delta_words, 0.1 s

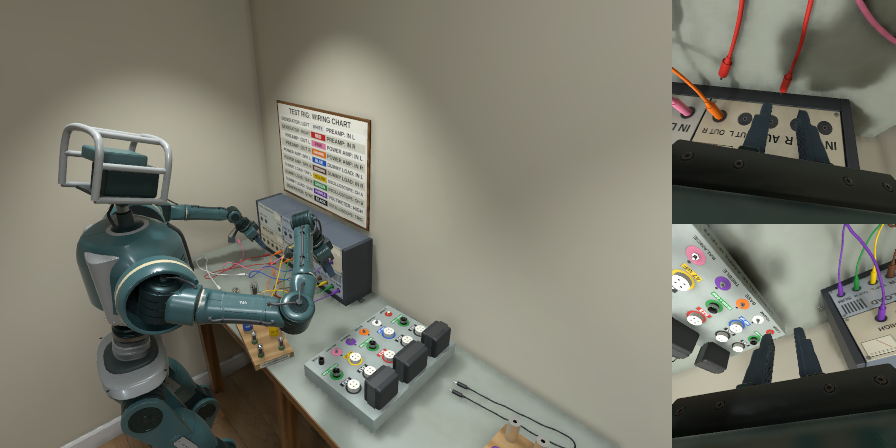R -39 718 1112, 33 93 17, -47 1 88, 25. L -363 908 1648, 47 84 26, -48 0 88, 29. Base. Camera 1779, -1 44 90, 100 2 0

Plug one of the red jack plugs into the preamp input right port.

L down 1 B500500500
